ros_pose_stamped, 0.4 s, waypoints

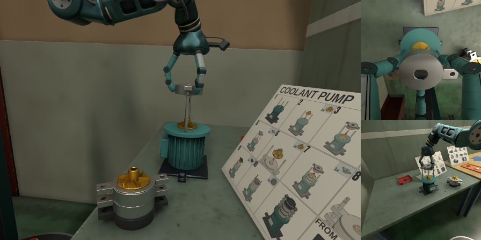R 596 13 243, 0 0 -100, -56 -83 0, 73, tips 0 -45 152, 39 22 152, -39 22 152. Base. Camera 580 -582 287, -1 97 -23, 100 2 5
pose: {position: {x: 0.5956, y: 0.0127, z: 0.2430}, orientation: {x: -0.956, y: 0.294, z: 0.000, w: 0.000}}
gripper: {position: 0.0733}
thumb: {thumb_x: 0.0000, thumb_y: -0.0450, thumb_z: 0.1522}
index: {index_x: 0.0390, index_y: 0.0225, index_z: 0.1521}
middle: {middle_x: -0.0388, middle_y: 0.0224, middle_z: 0.1521}
base: {forward: 0.0000, left: 0.0000, turn_left: 0.000}

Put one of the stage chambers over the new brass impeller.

pose: {position: {x: 0.5955, y: 0.0129, z: 0.2233}, orientation: {x: -0.955, y: 0.297, z: 0.000, w: 0.000}}
gripper: {position: 0.0587}
thumb: {thumb_x: 0.0000, thumb_y: -0.0273, thumb_z: 0.1484}
index: {index_x: 0.0180, index_y: 0.0085, index_z: 0.1451}
middle: {middle_x: -0.0179, middle_y: 0.0094, middle_z: 0.1461}
base: {forward: 0.0001, left: 0.0000, turn_left: 0.000}
